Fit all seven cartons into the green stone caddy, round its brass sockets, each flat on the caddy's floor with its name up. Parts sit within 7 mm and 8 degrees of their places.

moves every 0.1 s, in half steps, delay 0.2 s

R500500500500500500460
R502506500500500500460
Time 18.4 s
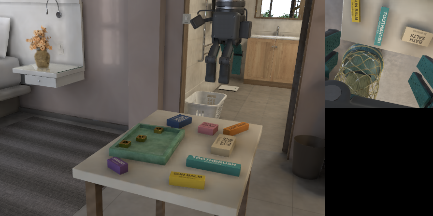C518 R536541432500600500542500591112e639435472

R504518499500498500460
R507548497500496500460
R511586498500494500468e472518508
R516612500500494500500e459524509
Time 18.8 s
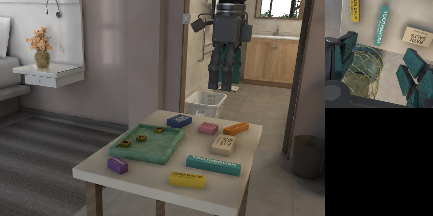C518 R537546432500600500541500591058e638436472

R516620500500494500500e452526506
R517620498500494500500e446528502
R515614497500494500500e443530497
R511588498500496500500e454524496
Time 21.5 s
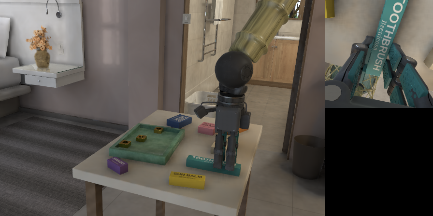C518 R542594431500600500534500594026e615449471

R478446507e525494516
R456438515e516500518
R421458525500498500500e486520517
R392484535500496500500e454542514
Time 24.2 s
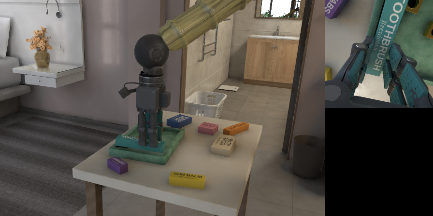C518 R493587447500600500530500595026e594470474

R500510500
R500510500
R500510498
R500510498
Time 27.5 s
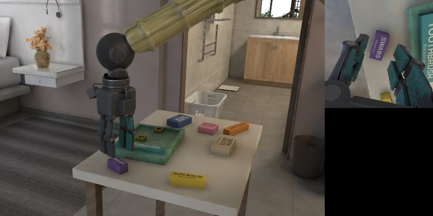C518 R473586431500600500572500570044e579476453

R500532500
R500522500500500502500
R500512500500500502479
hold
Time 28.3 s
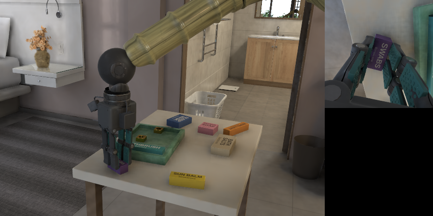C518 R473594431499600500572501570026e578480453

R502466502500498500496
R506444520500494500500e522476519
R512436546500490500500e530474538
R521456581500482500500e536484559
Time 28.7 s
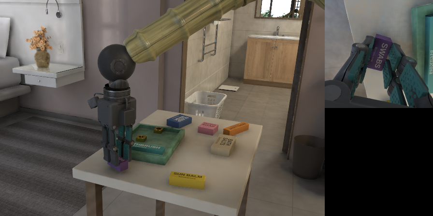C518 R474589431499600500571501571026e580476455

R527484607500476498500e537498574
R530498620500474498500e539506581
R530500620500472500500e540508579
R532500620500472500500e540512577
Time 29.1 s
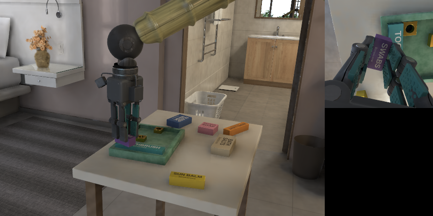C518 R478581450499600500560501580026e588475470

R532500622500472500500e541516575
R530512620500474498500e538522570
R528520611500476498500e531526562
R521524581502482500500e520524546
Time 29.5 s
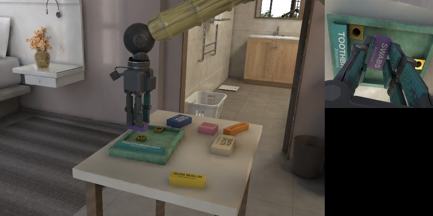C518 R485582477499600499541501591026e597478487

R512522548502488500500
R506512518
hold
hold
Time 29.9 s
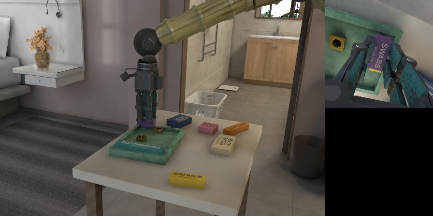C518 R489587493499600499530501595026e600482494

hold
hold
R498502500
R498504500
R498508498
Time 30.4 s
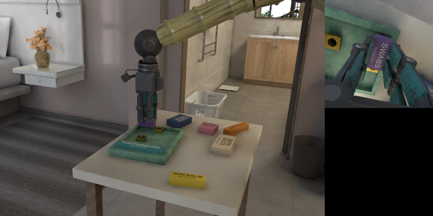C518 R489587493499600500530501595026e600482494

R500510498
R500510500
R500510500
R502510500
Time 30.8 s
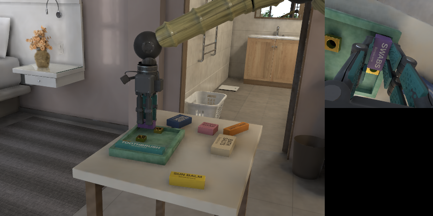C518 R489589492499600500530501595026e599483493

R502510500
R502508502
hold
R500500500
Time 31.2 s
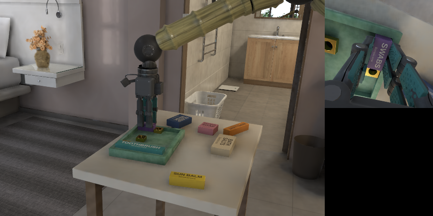C518 R489591493499600500530501595026e599484494

hold
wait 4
R500500500500500500510
R500500500500500500505
hold
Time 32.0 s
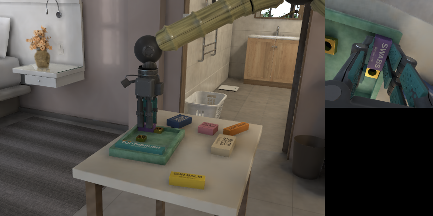C518 R489591493499600500530501595026e599484494

hold
R498496498
R498482498
R502470498500500500540
R518464502500502500540
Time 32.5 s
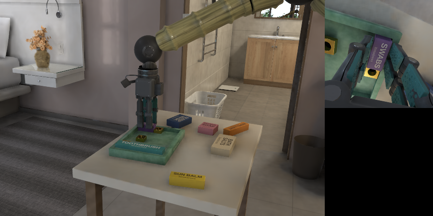C518 R489591493499600499530501595031e599483493

R539470507500504500540
R577482513500508500500
R615494518500510500500e590448539
R635496520500512500500e605446542
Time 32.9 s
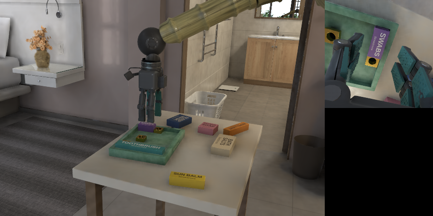C518 R495584494499600500532501595071e608476496

R637498521500514500500e607450536
R633502518498514498500e604456532
R628506516498512498500e596466528
R593508513500508498500e570478518
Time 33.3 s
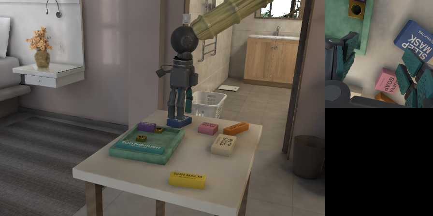C518 R523584498498600500541501591071e631465504

R557510509500506498500
R524508503
hold
hold
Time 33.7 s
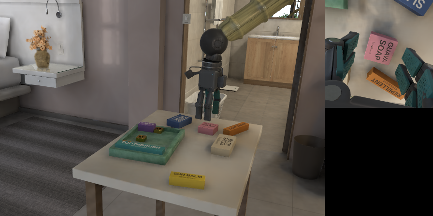C518 R541586501498600500547501588071e642461507

hold
R498514498
R500528498
R500534500
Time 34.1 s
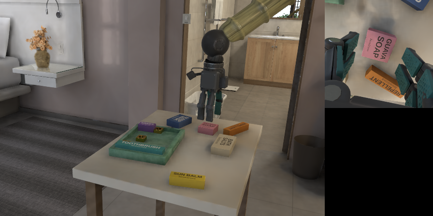C518 R541586501499600500547500588071e641462507

R500532500
R500522500
R500512498500500500479
hold
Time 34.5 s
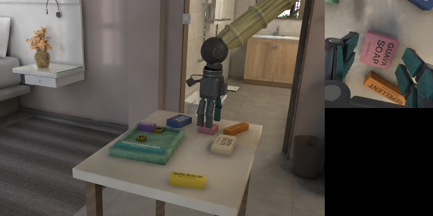C518 R541593501499600500547500588071e638464507

hold
R500500500
R500498500
R500484500
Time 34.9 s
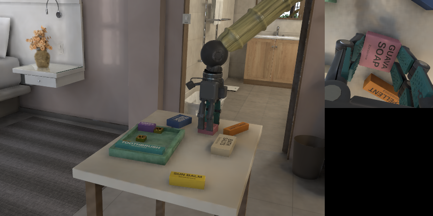C518 R541594501499600500547501588054e637464507

R496464499500502500496e515490499
R485444493500512500500e510482490
R471436485500524500500
R448456476500542500500
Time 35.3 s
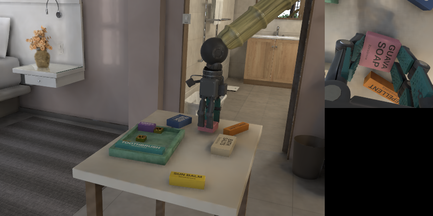C518 R540589501499600500548501588054e639462506

R429482470500556500500
R421498468500564500500e417494440
R421500468500564500500e421500441
R421498468502564502500e424502438
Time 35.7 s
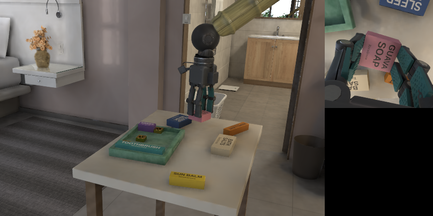C518 R528581496500600500575500566054e627458494

R420500466502564502500
R420500466500564500500
R423500468500564500500
R423502468502564502500
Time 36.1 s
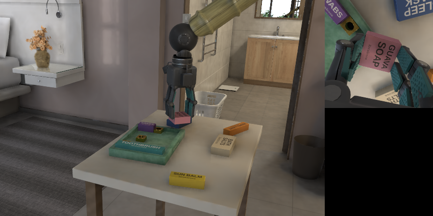C518 R511582488500600500597500523054e610459480

R427506469502560502500e437522443
R448510478500544502500
R470512487500526502500
R489506495
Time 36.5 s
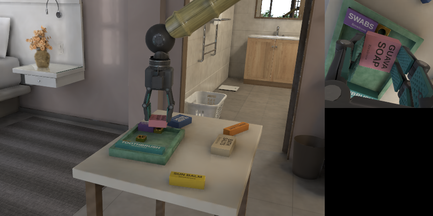C518 R495583482500600500597500477054e596464468

R497500497500502500500
R500500500500500500500
hold
hold
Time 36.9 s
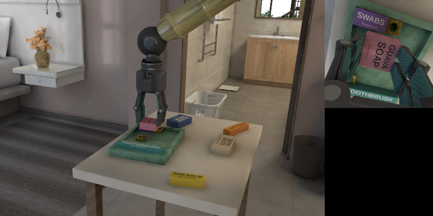C518 R492584481499600500595501470054e595464467

R500500498
R500502498
R500506500
R500508500
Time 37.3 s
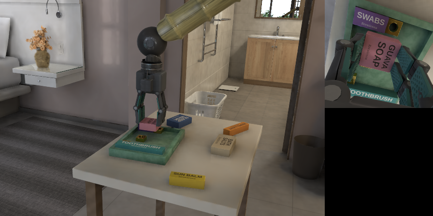C518 R492584480499600500595501470054e595465467

R500510500
R500510498
R500510498
R500510500
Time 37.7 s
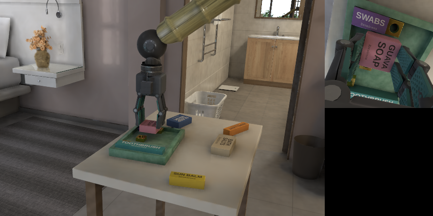C518 R492587480499600500595501470054e594466467

R500510500
R500510500
R500512500
R500512500
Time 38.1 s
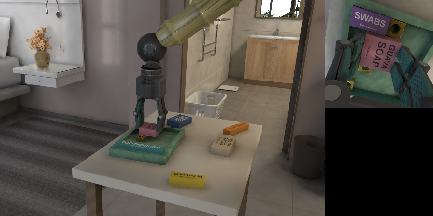C518 R492589480499600500595501470054e593467467

R500510500
R502508500
hold
R500498500
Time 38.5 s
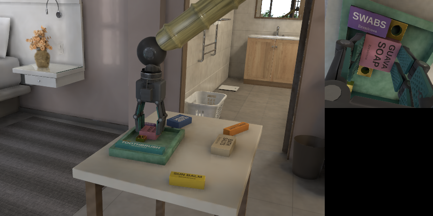C518 R492591481499600500595501470054e592468467

hold
hold
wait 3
R500500500500500500510
R500500500500500500505
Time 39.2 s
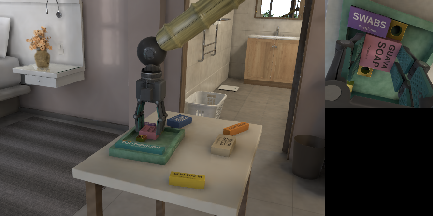C518 R492591481499600500595501470054e592468467

hold
hold
R500492498
R500478498
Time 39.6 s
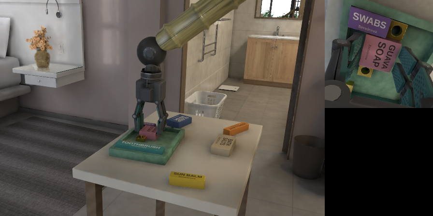C518 R492591481499600500595501470059e592468467

R503466503500498500540
R508466510500490500540
R517474524500478500539
R530488542500460500500
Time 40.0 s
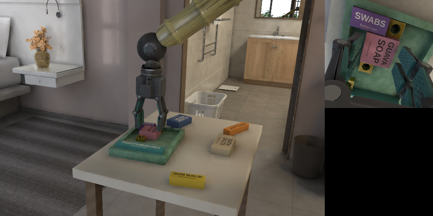C518 R492586481499600500596501472069e595465467

R539496554500448500500e542502567
R542500561500444500500e547508574
R542500561500444500500
R542500559500442500500
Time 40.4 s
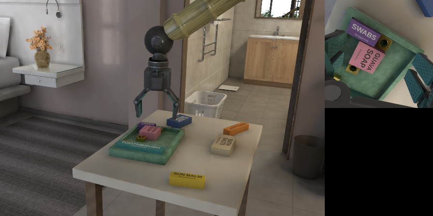C518 R499584491499600500600501503100e604465480

R542500559500442498500
R543500563500442498500
R542502561500444500500e551520565
R540506558500446500500e550524562
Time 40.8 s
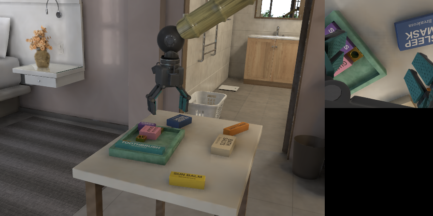C518 R508584504499600500589501545100e614467493

R536512549500452500500e538524550
R524516532500466500500e523520534
R511514515500484498500e509512516
R503506505502494498500
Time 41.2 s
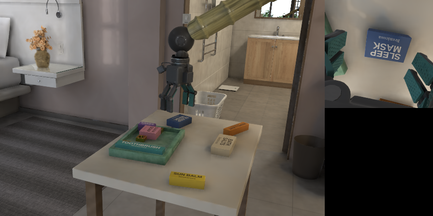C518 R516586516499600499566501575100e623472505

R500500500
R500498500500500500500
hold
hold
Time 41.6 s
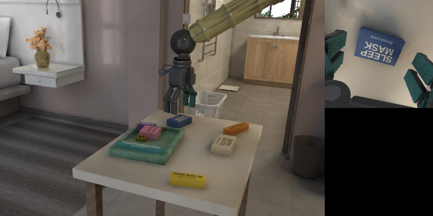C518 R517587517500600500562500578100e623472505

R500514498
R500528498
R500536500
R500532500
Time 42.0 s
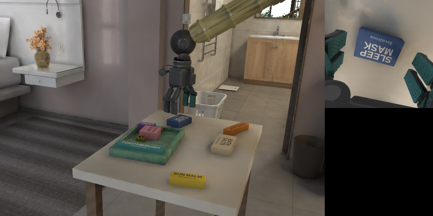C518 R517589517500600500562500578100e622474506

R500522498
R498512498500502502478
hold
R500500500500500500500
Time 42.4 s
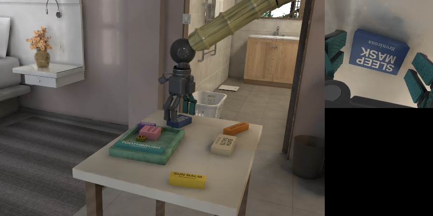C518 R517595518500600500562501578100e620476506

hold
R500496498
R500482498
R499464496e513486499
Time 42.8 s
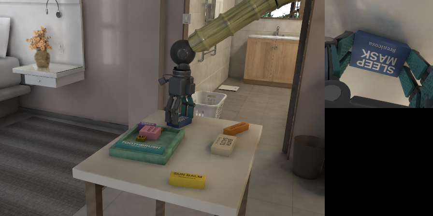C518 R517596518499600499563501578082e620476506

R493444476500494500500e512478490
R487438450500486500500e505470479
R477456413502476498500e487474468
R467482384500468498500
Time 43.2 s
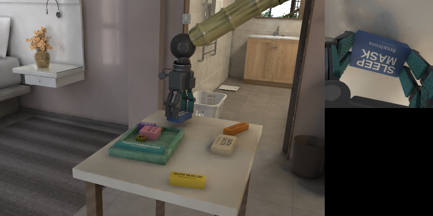C518 R516587514499600499560501580081e622471503

R463504375500466500500
R464508379500466500500e457496462
R476510408498474500500
R486512446498486502500
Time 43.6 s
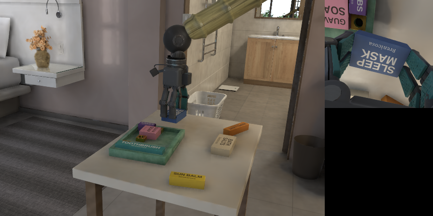C518 R509584490500600500540500592081e614468494

R495510478498494502500
hold
hold
hold
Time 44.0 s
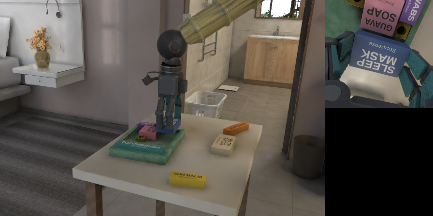C518 R507586480499600500530500595081e611469493

R500502500
R498504498
R498508498
R500510500
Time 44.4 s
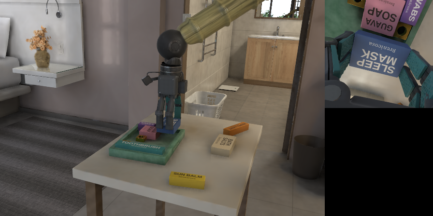C518 R506586480499600500530501595081e611469493

R502510500
R500510500
R500512500
R500512498
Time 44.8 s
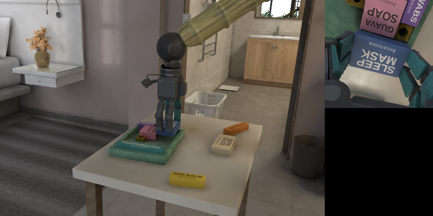C518 R506588479499600500530501595081e610470493

R500512500
R500510500
R500510500
R502510502
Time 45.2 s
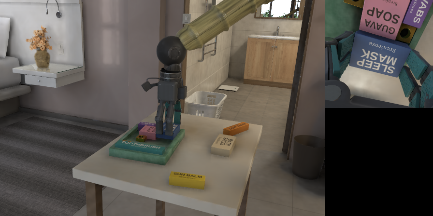C518 R506591480499600500530501595081e609471493

R502508502
hold
hold
hold
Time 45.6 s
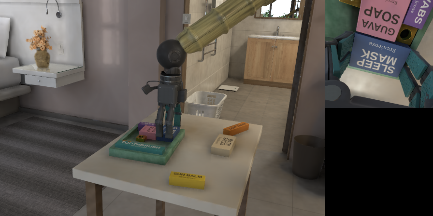C518 R506593480499600499530501595082e608472493

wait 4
R500500498500500500510
R500500498500500500505
hold
R500488500
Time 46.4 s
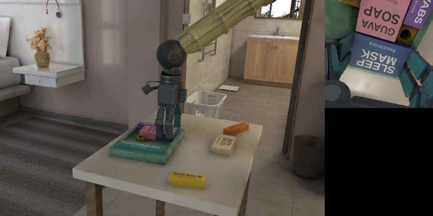C518 R507593480499600499530501595090e608472493

R500472500500500500460
R508460502500496500460
R521458505500488500468
R550470515500472500500
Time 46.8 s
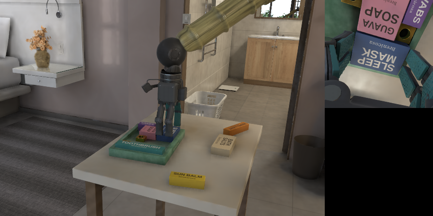C518 R507589480499600499530501595065e611469493

R580486526500456500500e578488552
R601498533500446500500e594498566
R607500534500442500500e602502568
R609498533500440498500e604506564
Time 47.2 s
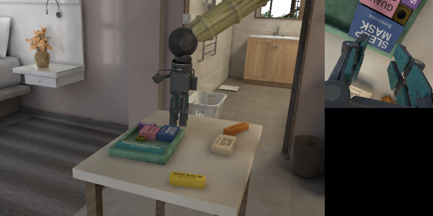C518 R520584484499600500506500600044e626466503

R609498533500438498500e607512561
R609502535500438498500e610518558
R605504534500442498500e609524553
R586506526500452498500e589526543
